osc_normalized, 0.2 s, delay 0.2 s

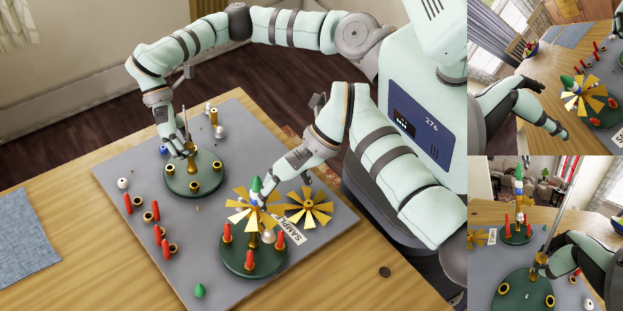R 531 -265 148, -40 30 -87, 60 80 0, 18, tips 13 23 104, 20 53 105, 6 54 105. L 467 15 273, 0 0 -100, -100 0 0, 81, tips 13 10 103, 18 -89 104, 3 -90 105. Camera 827 469 1049, -32 -56 -76, -87 49 0

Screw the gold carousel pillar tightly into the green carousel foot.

[-0.012, -0.018, -0.049, -0.007, 0.000, 0.038, 0.92, 0.000, 0.000, 0.000, 0.000, 0.000, 0.000, 0.000, 0.000, 0.000, 0.000, 0.000, 0.000, 0.000, 0.000, 0.000, -1.00, 0.000, 0.000, 0.000, 0.000, 0.000, 0.000, 0.000, 0.000, 0.000]
